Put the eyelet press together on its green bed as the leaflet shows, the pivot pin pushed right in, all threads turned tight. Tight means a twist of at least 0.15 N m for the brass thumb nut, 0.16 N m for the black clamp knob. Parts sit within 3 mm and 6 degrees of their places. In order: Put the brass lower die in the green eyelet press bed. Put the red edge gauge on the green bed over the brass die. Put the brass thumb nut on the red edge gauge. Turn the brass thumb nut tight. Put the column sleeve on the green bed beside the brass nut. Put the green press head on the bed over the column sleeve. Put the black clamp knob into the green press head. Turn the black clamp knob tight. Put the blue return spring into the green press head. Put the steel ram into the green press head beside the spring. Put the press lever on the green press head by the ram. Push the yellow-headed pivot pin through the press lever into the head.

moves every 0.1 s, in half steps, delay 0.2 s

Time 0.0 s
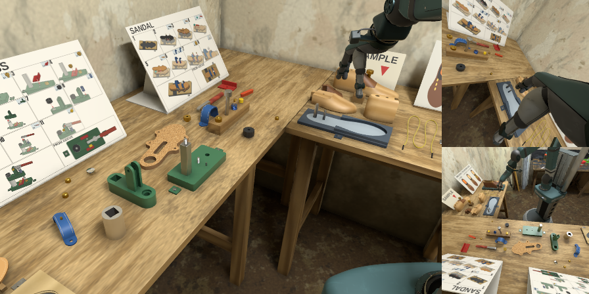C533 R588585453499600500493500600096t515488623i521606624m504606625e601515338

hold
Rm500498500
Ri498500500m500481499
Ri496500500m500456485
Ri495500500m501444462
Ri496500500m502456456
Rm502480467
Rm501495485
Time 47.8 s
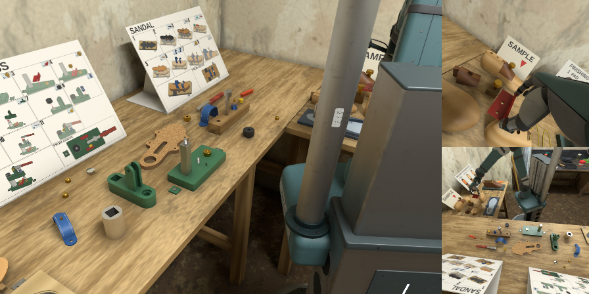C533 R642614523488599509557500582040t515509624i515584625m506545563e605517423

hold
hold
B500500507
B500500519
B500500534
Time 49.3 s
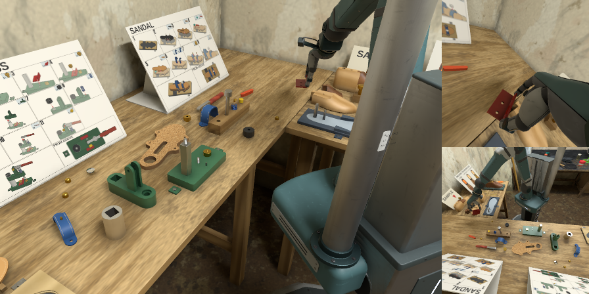C533 R577614530485599502515500599040t515509624i515584625m506545563e588517424

R502500500 B500500537
B500500524
B500500511
R502498500 B495500509
B487500519
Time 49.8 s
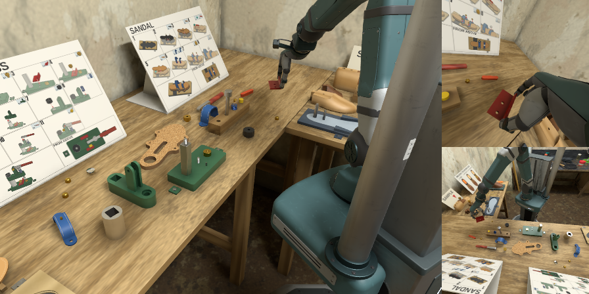C533 R559614527485599501502500600040t515509624i515584625m506545563e583517423

R500498498 B476499535
R498498498 B467499549
B460498559
R500498498 B455497567
B452497572
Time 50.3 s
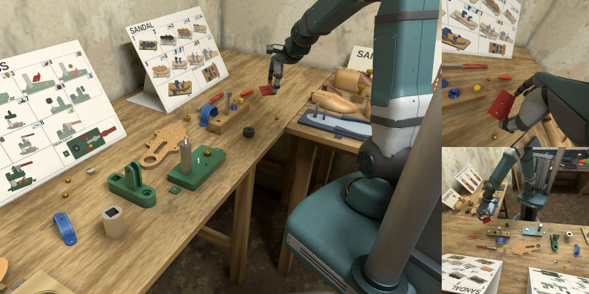C533 R547614509485599498488500599040t515509624i515584625m506545563e586517410

B452497571
R500500500 B454497569
B458497563
B464498553
R500500502 B472499539
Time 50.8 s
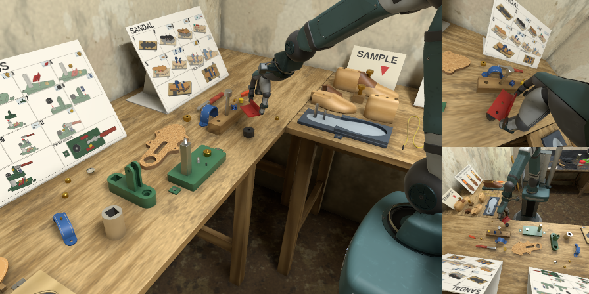C533 R532614472486599495463500593040t515509624i515583625m506545563e595517387

B482499526
B492499512
R500502502
hold
hold
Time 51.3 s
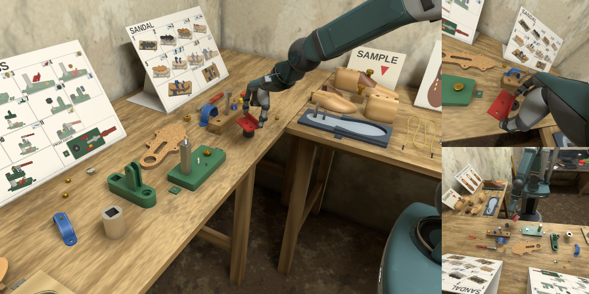C533 R530614460486599494455500589040t515509624i515584625m506545563e600517380

hold
hold
R488518509 B500500500
R475538519500498500500
R467556526
R469564524500498500500
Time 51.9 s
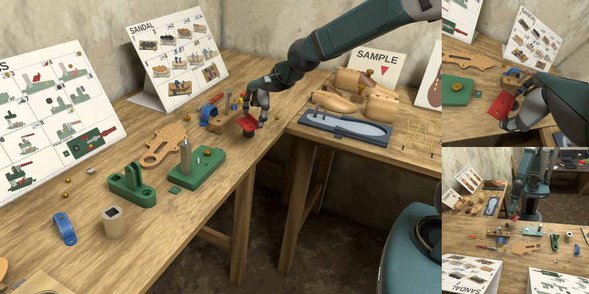C533 R529617461486599493455500589040t515509624i515583625m506545563e597519383

R477564517500498500500
R483558513
R490544506
R498532502
R500518500
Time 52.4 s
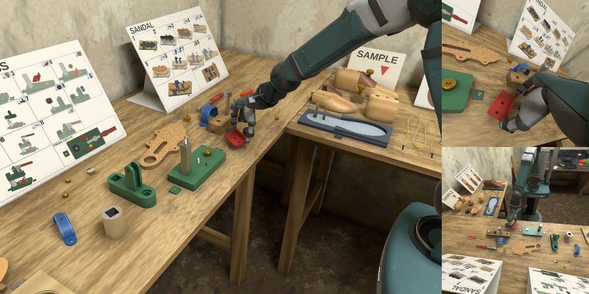C533 R523633467487599493454500589040t515509624i515584625m506545563e588525394

hold
R500500498
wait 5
R500502500
hold
hold
R498502498506486492500
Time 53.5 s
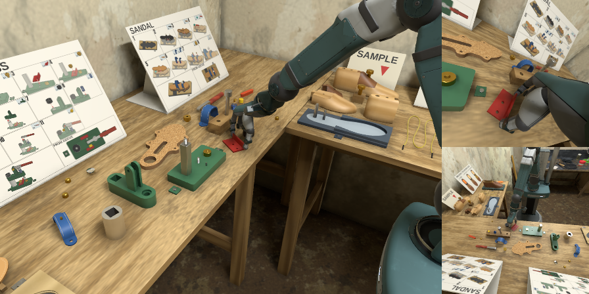C533 R522636467487599493454500589040t515509624i515583625m506545563e587526395

R498502498511472483500
R496502498513466479500
R496502498513468481500
R498502498507480490500
hold
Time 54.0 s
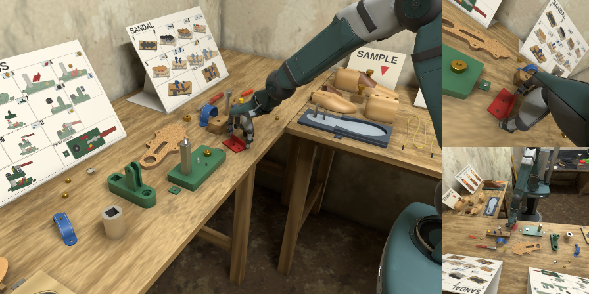C533 R522636467501600501435500576040t516509624i515584625m506545563e586526395

Rt500529495
R500502500500500500500
R500498498
R496478494500498500500
R487454487500496500500
